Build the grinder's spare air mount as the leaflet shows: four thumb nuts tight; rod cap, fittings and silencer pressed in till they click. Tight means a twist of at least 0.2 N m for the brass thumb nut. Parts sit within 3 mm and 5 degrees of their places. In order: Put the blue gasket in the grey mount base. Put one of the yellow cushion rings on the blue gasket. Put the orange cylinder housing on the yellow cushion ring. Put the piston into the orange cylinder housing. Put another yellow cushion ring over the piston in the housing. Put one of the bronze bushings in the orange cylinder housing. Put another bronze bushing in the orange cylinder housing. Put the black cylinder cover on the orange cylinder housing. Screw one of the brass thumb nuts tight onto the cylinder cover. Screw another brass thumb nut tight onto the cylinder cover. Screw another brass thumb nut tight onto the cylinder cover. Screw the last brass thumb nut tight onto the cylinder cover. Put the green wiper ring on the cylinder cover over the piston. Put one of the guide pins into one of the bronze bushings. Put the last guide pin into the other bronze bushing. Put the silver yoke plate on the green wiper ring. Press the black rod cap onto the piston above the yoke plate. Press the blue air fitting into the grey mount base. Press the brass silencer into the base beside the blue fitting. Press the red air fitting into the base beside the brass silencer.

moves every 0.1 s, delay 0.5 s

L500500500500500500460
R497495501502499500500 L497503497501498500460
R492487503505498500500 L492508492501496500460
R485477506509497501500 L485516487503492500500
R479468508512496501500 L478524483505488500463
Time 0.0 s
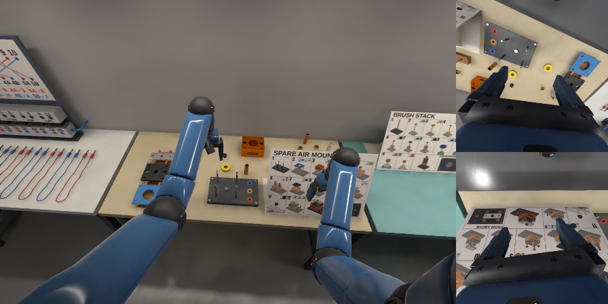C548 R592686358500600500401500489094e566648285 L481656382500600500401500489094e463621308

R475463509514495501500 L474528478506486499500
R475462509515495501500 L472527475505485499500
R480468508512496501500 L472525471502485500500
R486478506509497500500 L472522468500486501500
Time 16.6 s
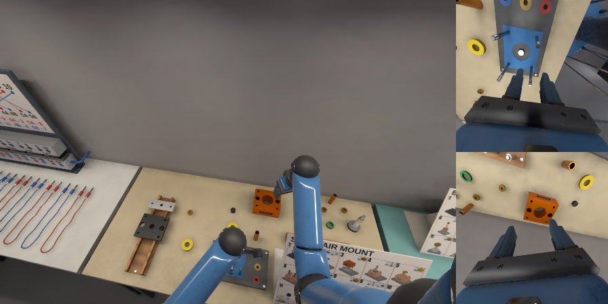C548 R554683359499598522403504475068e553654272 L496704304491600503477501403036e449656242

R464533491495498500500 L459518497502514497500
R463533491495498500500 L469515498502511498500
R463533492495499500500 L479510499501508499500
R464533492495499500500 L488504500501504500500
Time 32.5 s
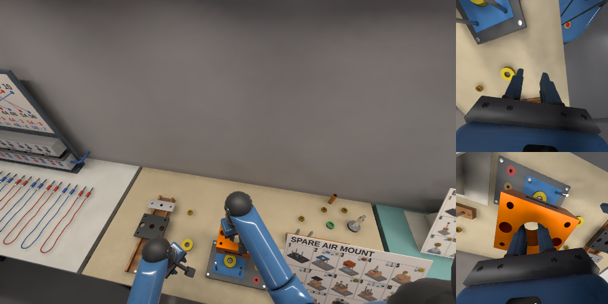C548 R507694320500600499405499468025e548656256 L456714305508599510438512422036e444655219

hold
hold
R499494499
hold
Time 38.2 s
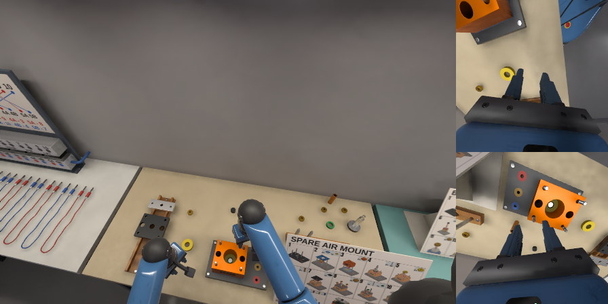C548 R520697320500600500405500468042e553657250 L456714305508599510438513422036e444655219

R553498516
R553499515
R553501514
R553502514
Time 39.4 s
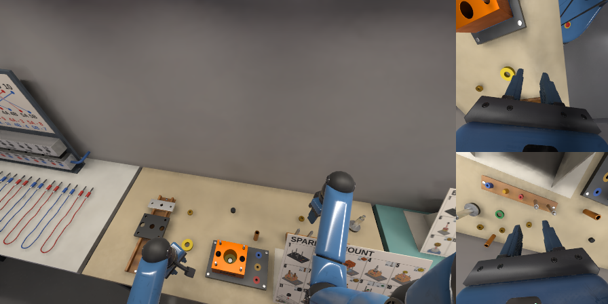C548 R588694340500600499405500468042e559655267 L456714305508599510438513422036e444655219

R553509508501499500500
R552511508
R548513507
R535513505
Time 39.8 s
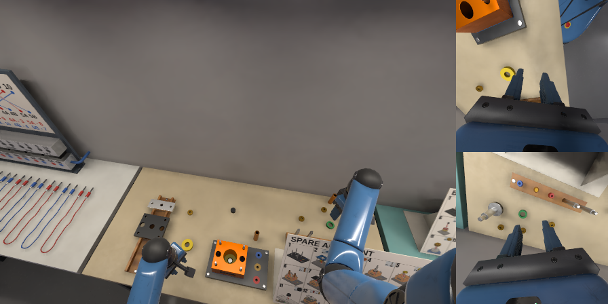C548 R611697344500600499405500468042e569651277 L456714305508599510438513422036e444655219

R522511502
R510507501
hold
R500500500
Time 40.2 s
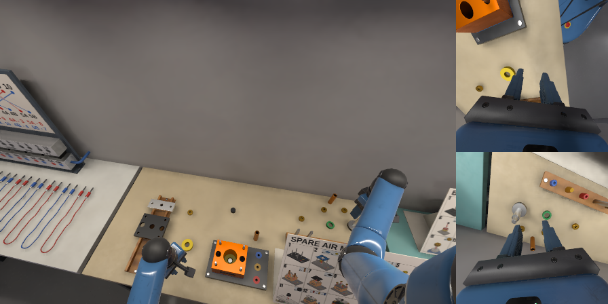C548 R634701348499600499405499468042e582644286 L456714305508599510438513422036e444655219

hold
R500501500
R500507501
R500515501501500500500
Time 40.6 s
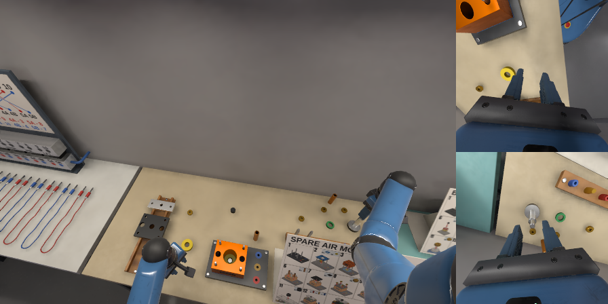C548 R642706349500600499405500468042e589638290 L456714305507599510438512422036e443655219

R500518501
R500518500
R500517500
R499517500
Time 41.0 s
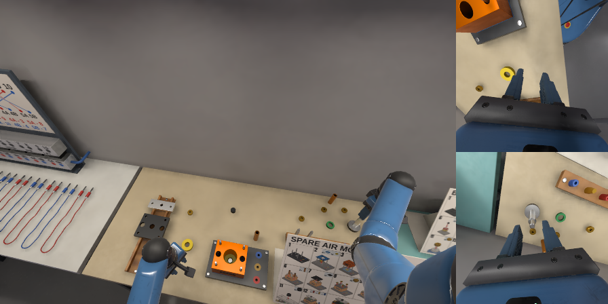C548 R642706349500600500405500468042e589639290 L456714305508599510438512422036e444655219

R500516500
R500515500
R500508500
hold
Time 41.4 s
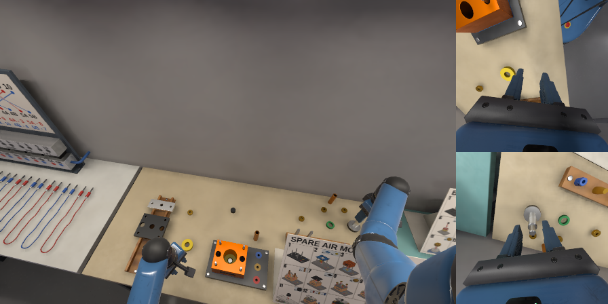C548 R642714349500600500405500468042e590638291 L456714305508599510438512422036e444655219

hold
R500500499500500500460
R500500500500500500460
R500500500500500500460
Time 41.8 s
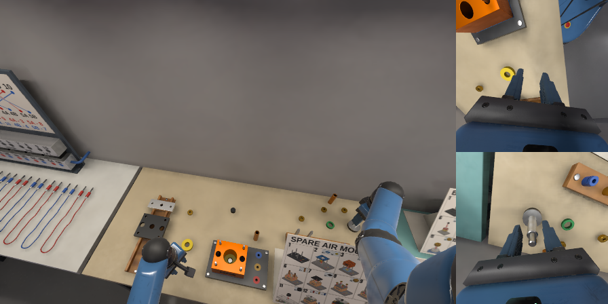C548 R642721349500600500405500468042e592635293 L456714305508599510438512422036e444655219

hold
R500500500500500500471
hold
hold
hold
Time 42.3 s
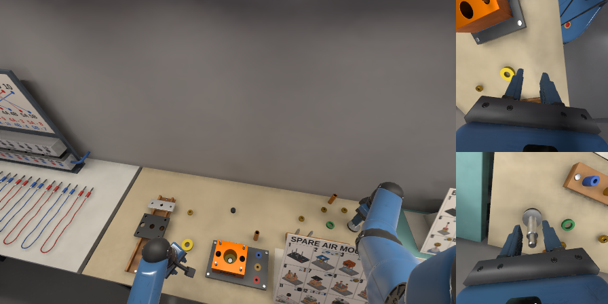C548 R642721349500600500405500468036e592635293 L456714305508599510438512422036e444655219

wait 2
R499489500
R495478500
R482469499
R469464498500500501500
R459466497500500502500
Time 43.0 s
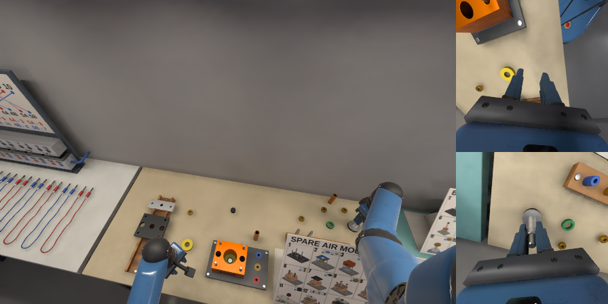C548 R642721349500600500405500468019e592635293 L456714305508599510438512422036e444655219

R454470496501500502500
R451475495501500503500
R450478495501501503500
R449481494502501503500
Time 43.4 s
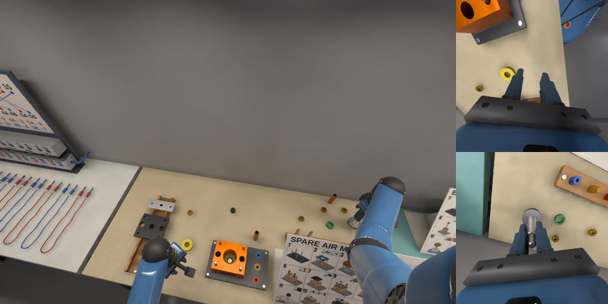C548 R637711349500600501405500468019e586640289 L456714305507599510438512422036e443655219

R448483493502500503500
R448484492502500503500
R447485491502500503500
R447487490502500502500
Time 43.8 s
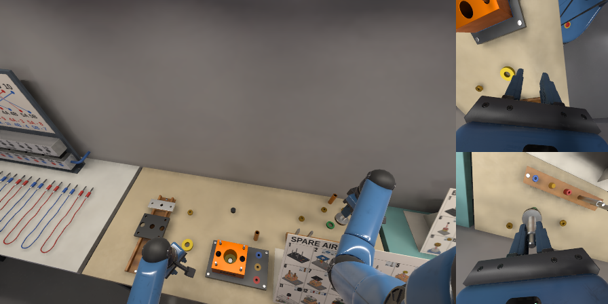C548 R617698347497600502405498468019e575648281 L456714305507599510438512422036e444655219

R447489489502500502500
R447490489502500502500
R447491488502500502500
R447493486
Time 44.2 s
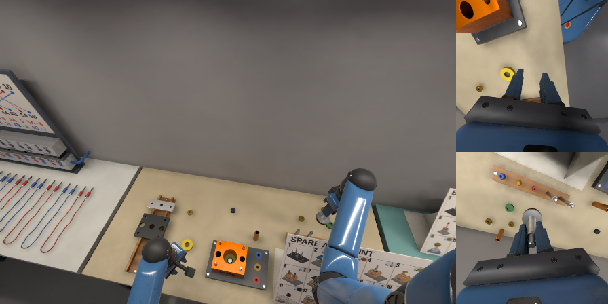C548 R594691344494600506405496468019e564653272 L456714305507599510438512422036e443655219

R447495485501499502500
R448496485
R448497484500500500500
R448499483
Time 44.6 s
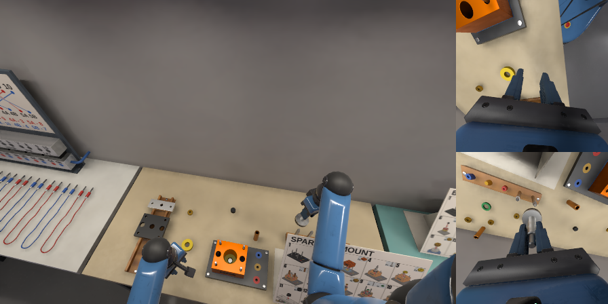C548 R571686339492599509405495468019e557656263 L456714305507599510438512422036e444655219

R448501481499500500500
R449503480498500499500
R450506479498500498500
R451509478497500498500
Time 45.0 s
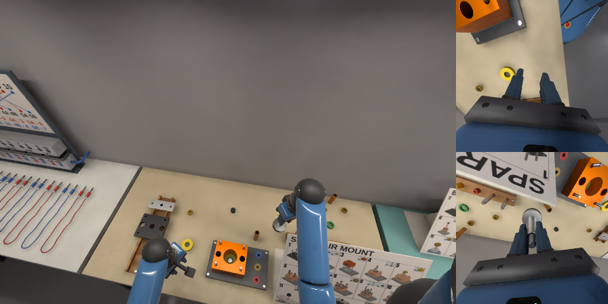C548 R548684332491599510406495467019e553657254 L456714305507599510438512422036e444655219

R452512477495500498500
R458517479495500497500
R466522482495500497500
R479523489496500498500
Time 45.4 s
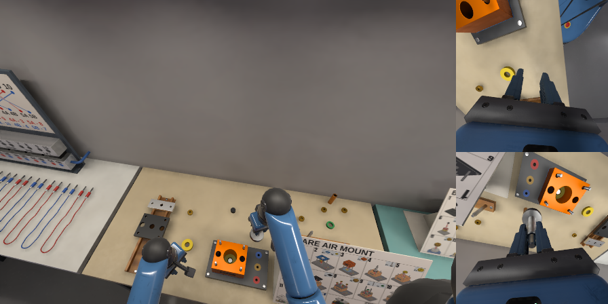C548 R525684324494599509405497468019e553657249 L456714305507599510438512422036e444655219

R492520496
R498512499
hold
hold
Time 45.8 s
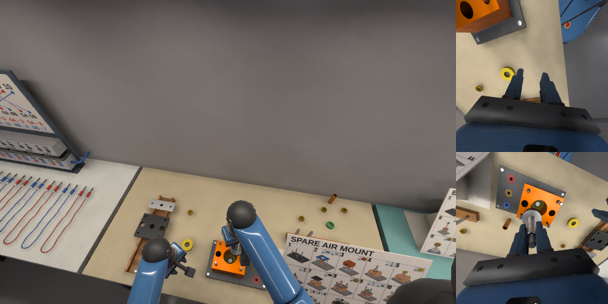C548 R506691314499600502405500468019e552657251 L456714305507599510438512422036e444655219

hold
hold
hold
R500500500
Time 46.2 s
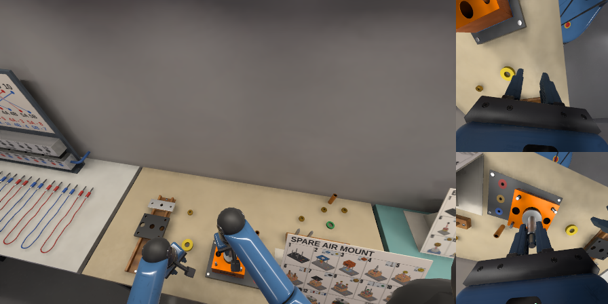C548 R503698312500600500405500468019e551657251 L456714305508599510438512422036e444655219

R500502501
R500504501
R500504500
R500504500
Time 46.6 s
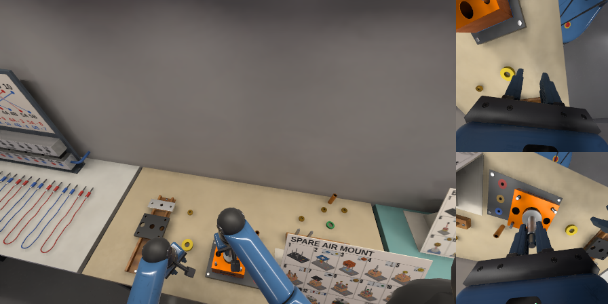C548 R503698312500600500405500468019e551657251 L456714305508599510438512422036e444655219

R500503500
R500503500
R500504500
R500504500
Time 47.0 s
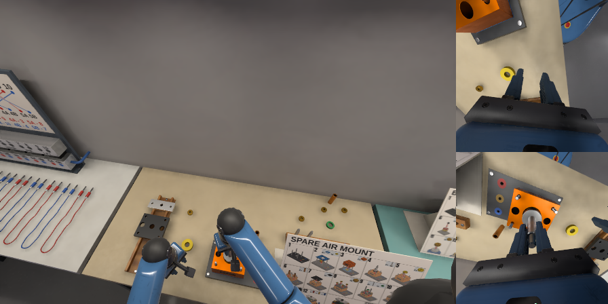C548 R502699313500600500405500468019e551657251 L456714305507599510438512422036e444655219

R500504500
R500503500
hold
hold
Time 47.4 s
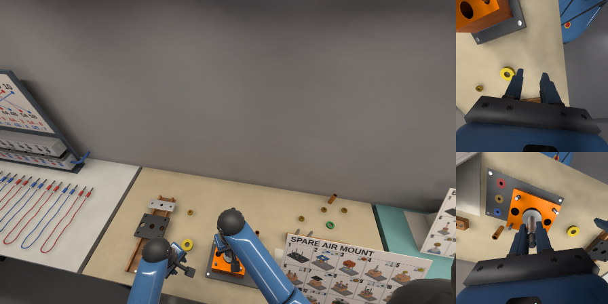C548 R503701313500600500405500468019e551657251 L456714305508599510438512422036e444655219

hold
hold
R500505500
R500511499
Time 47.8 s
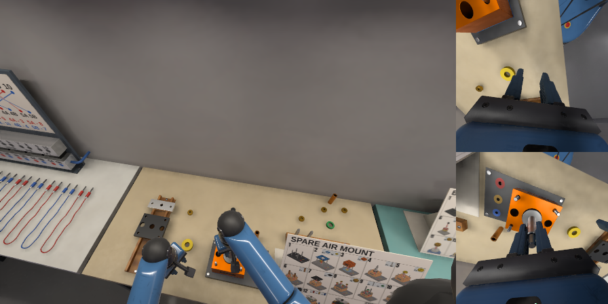C548 R503703313500600500405500468019e551657251 L456714305508599510438512422036e444655219

R500516500
R500518500
R500515500
R500510500501500500514
R500505499501500500513
hold
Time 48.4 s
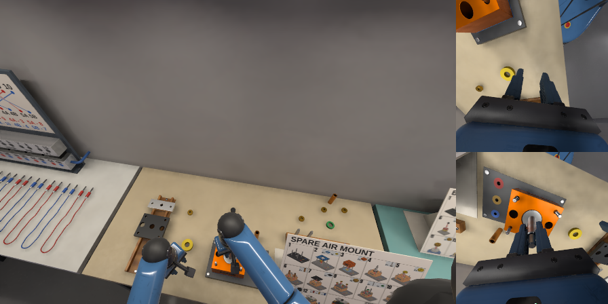C548 R503706313500600500405500468019e552657251 L456714305508599510438512422036e444655219

hold
R500500500
hold
hold
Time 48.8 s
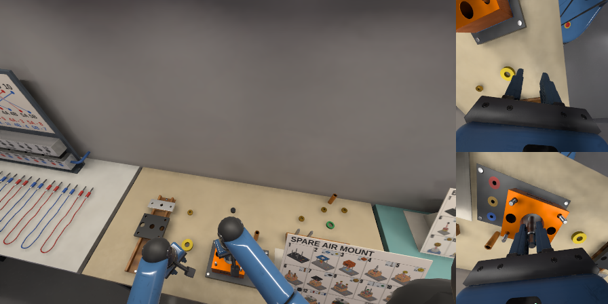C548 R503713313500600500405500468019e552657250 L456714305508599510438512422036e444655219

hold
R500489500 L501504508501506502532
R500479500 L501509518502512504500
R500472500 L502516530503518506500
R501469501 L503521538503523509500
R505473504 L503521541503526510500
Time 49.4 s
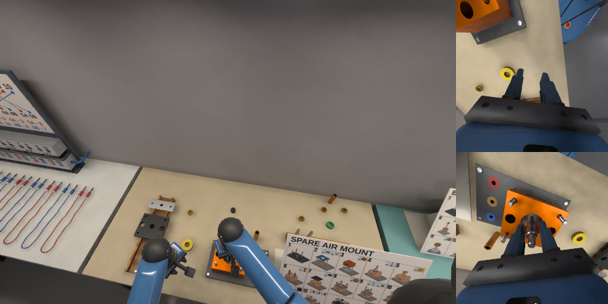C548 R502713313500600501405500468032e552657250 L456714305508599510438512422036e444655219

R512480508500501501500 L503518539503525509500
R524486516500502502500 L502516527502518506500
R536489522499502502500 L502514515501511504500
R541492525499503502500 L501508506
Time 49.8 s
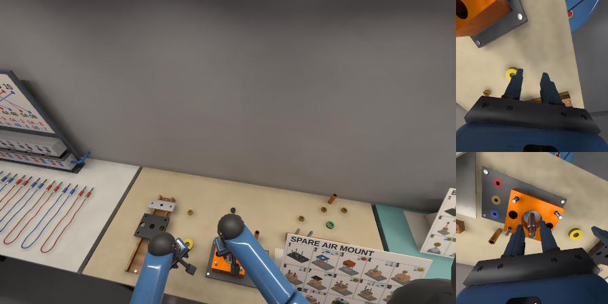C548 R503705313500600501405500468032e552657250 L456719312504599512426511434044e444656227

R543494526499504502500
R544495527499504502500
R544496527499504502500
R545498527500505501500
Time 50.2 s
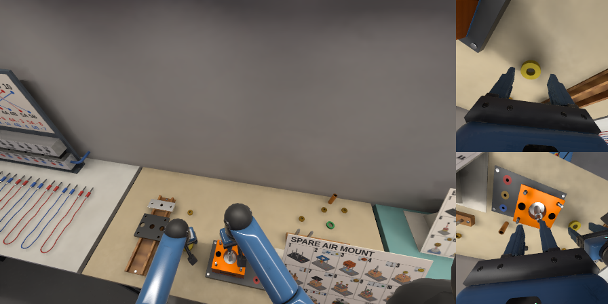C548 R509695316498600501405498469032e552657251 L458727328496599515407501464068e446657241

R546500526500505501500
R546502526501505501500
R545504525503505501500
R544506523504505501500
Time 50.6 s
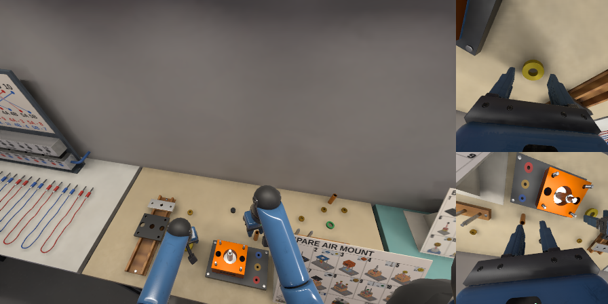C548 R527692328494600499404494474032e551656255 L458729330494599516405500468068e446656243

R542507522505505501500
R533505518504504500500
R522502512502503500500
R511501506
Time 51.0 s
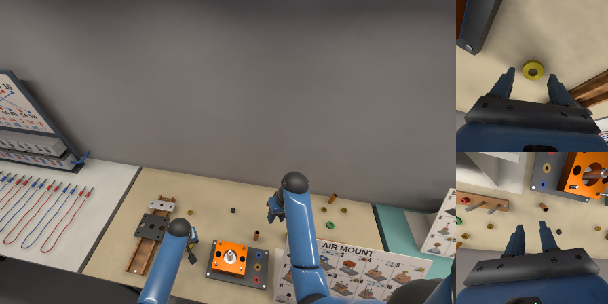C548 R547692339491600499402491481032e553656263 L458730330495599516405500468068e446656243

hold
hold
hold
hold
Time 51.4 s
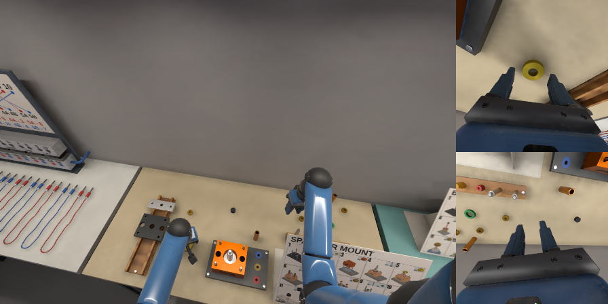C548 R564694348489599506401489488032e556654269 L458729330495599516405500468068e446656243

L499506500500501500500
L498512501
L499514500
L500512500
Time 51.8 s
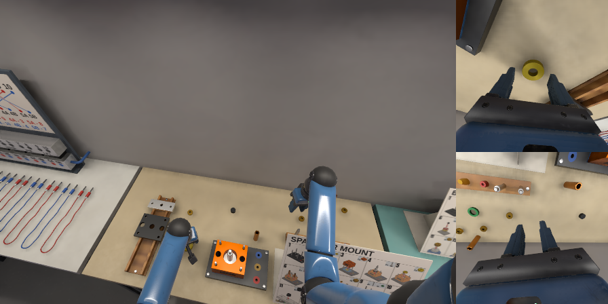C548 R567695350489599506401489489032e557654270 L458730330495599516405500467068e446656243

R500499500 L500506499
L500501499
L500500499500500500460
R500500500 L500500500500500500460
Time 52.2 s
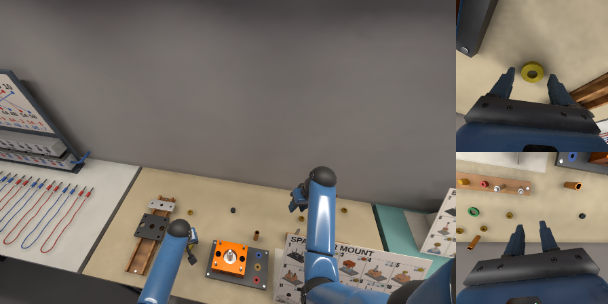C548 R567695350489599507401489489032e557654270 L457732330495599516405500468068e446656244

L500500500500500500460
hold
L500500500500500500460
L500500500500500500460
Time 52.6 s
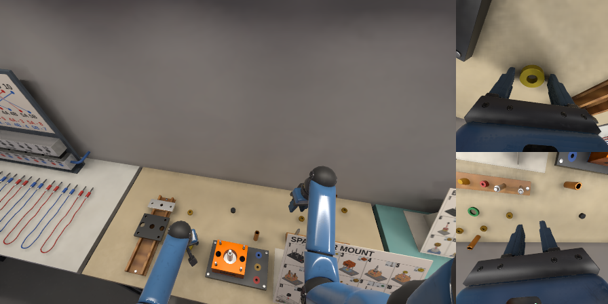C548 R567695350489599507401490489032e557654270 L457735330495599516405500468068e447656244

L500499500500500500490
L500499499500500500490
L500500499500500500490
hold
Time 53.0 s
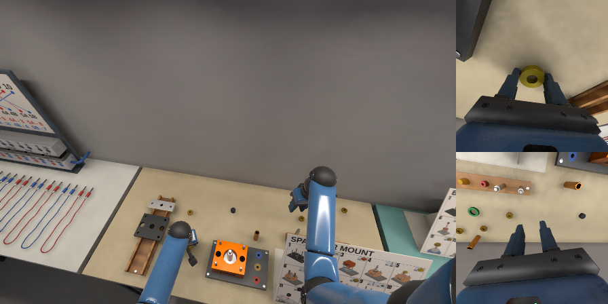C548 R567695350489599507401489489032e557654270 L457736330495599516405500468045e447656245

hold
hold
hold
hold
L501490500
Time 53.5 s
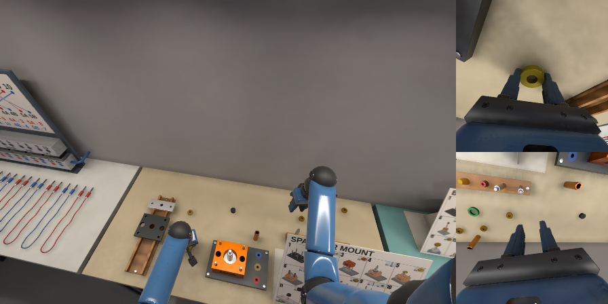C548 R567695350489599507401489489032e557654270 L457736330495599516405500468045e447656244

L505479498500502500500
L514470494500505500500
L523465491500508499500
L529462489499511499500
L532461488499512499500
L534462487500512499500
L535464487500513500500
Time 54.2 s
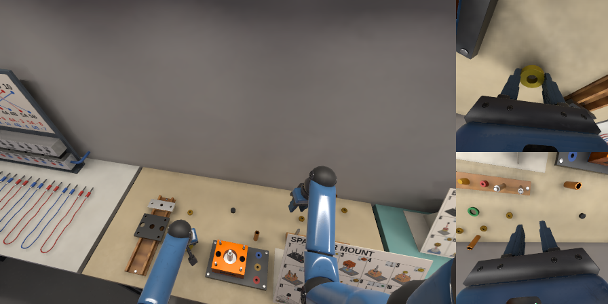C548 R567695350489599506401490489032e557654270 L458731329495599516405500469045e446656243

L536466486499513500500
L538467486499513500500
L540471486500512500500
L541476486500512500500
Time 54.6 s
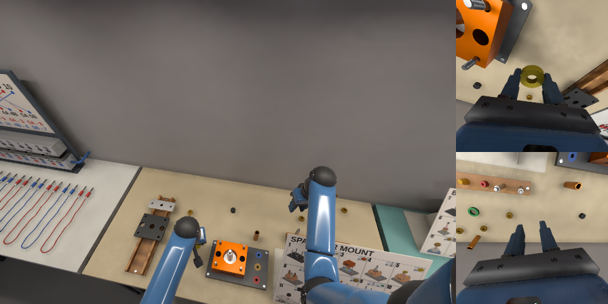C548 R567695350489599507401490489032e557654270 L470715325498599516401501484045e446657239

L536487488500510500500
L529498491500507500500
L516508495500504500500
L505513498
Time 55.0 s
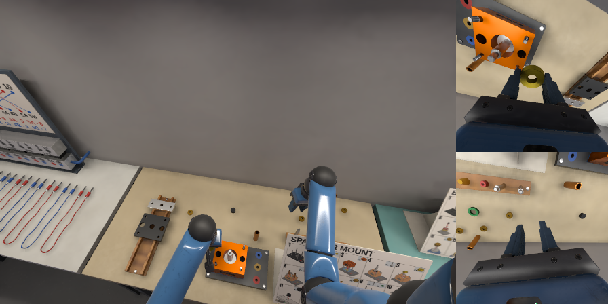C548 R567695350489599507401490489032e557654270 L486699318501599517400501503045e447657240

L501509500
L500503500
hold
hold
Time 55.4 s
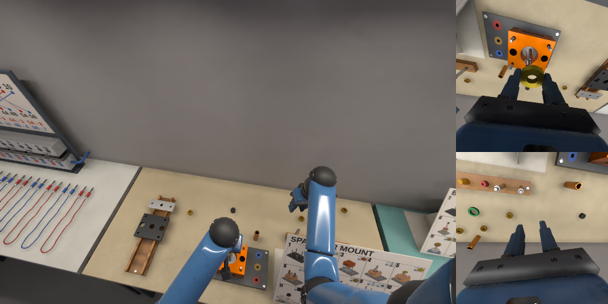C548 R567695350489599507401489489032e557654270 L501693313503599517402500518045e450656244

hold
L500501500
L500503499
L500504499
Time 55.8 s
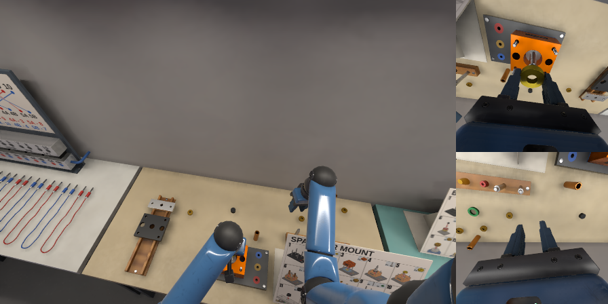C548 R567695350489599507401490489032e557654270 L503697313503599517402500519045e450656243

L500505500
L500505500
L500505500
L500505500
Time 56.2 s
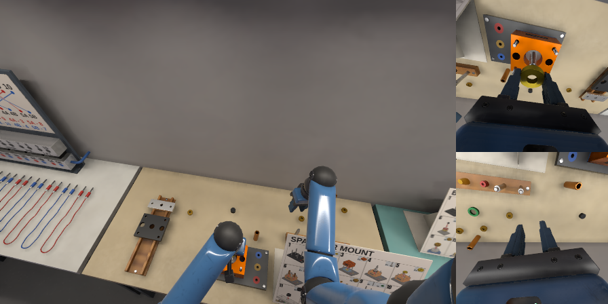C548 R567695350489599507401489489032e557654270 L503697313503599517402500519045e450656243

L500505499
L500505499
L500505500
L500505500
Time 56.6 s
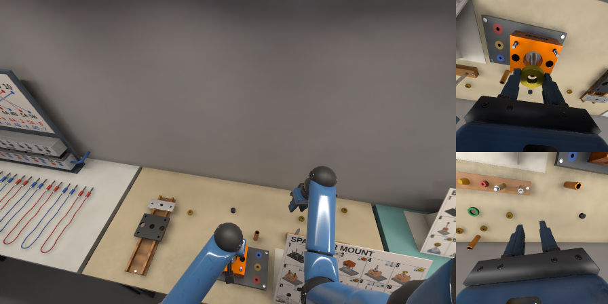C548 R567695350489599507401490489032e557654270 L503700313503599517402500519045e450656243

L500505500
L500505500
L500505500
L500505500
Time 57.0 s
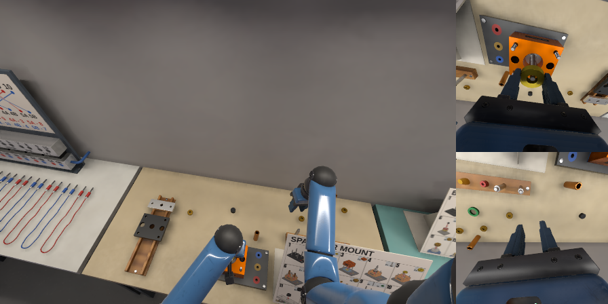C548 R567695350489599507401490489032e557654270 L503702312503599517402500519045e450656243

L499505499
L500503499
hold
hold
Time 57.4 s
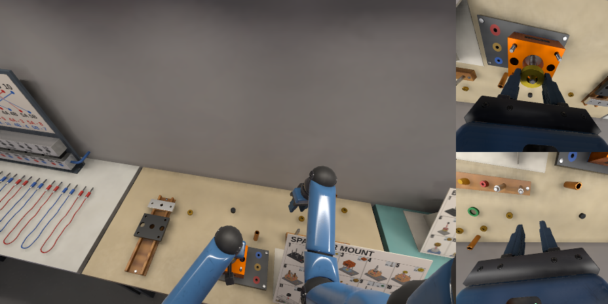C548 R567695350489599507401489489032e557654270 L503704313503599517402500519045e449656243

hold
L500509500
L500518500
L499519499
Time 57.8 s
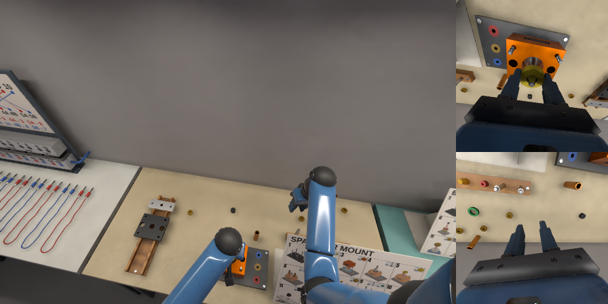C548 R567695350489599507401490489032e557654270 L503706312503599517402500519045e449656242

L499515499500500500514
L500509500
hold
hold
hold
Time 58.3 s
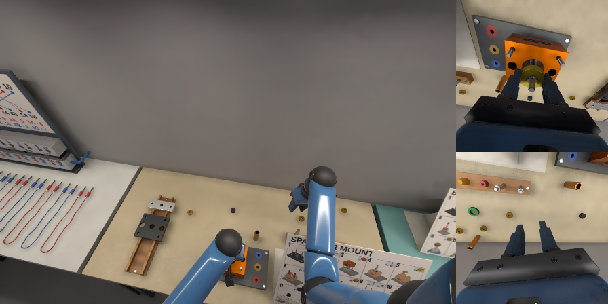C548 R567695350489599507401489489032e557654270 L503710313503599517402500519045e449656242

hold
hold
hold
L500491500
